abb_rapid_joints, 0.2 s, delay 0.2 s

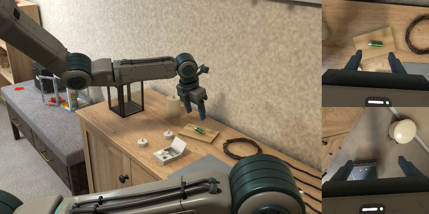R joints 45 0 64 0 -109 0, 724 -239 1021, 0 0 -100, 0 -100 0, 110. L joints 30 29 59 17 -79 -150, 660 573 905, 20 18 -96, 69 -72 1, 64. Torso joints 910. Camera 642 -521 1472, -9 89 -45, 99 10 -1
T_ROB_R: MoveAbsJ [44.8,0.0,64.1,-0.1,-108.8,0.0], vmax, fine, tool0;
T_ROB_R: g_MoveTo 110.0;
T_ROB_L: MoveAbsJ [30.1,28.8,59.4,17.0,-78.5,-149.9], vmax, fine, tool0;
T_ROB_L: g_MoveTo 64.0;
Set_torso [910.5];

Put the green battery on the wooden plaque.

T_ROB_R: MoveAbsJ [44.8,0.0,64.2,-0.1,-108.9,0.0], vmax, fine, tool0;
T_ROB_L: MoveAbsJ [30.1,29.0,60.3,17.3,-79.6,-149.8], vmax, fine, tool0;
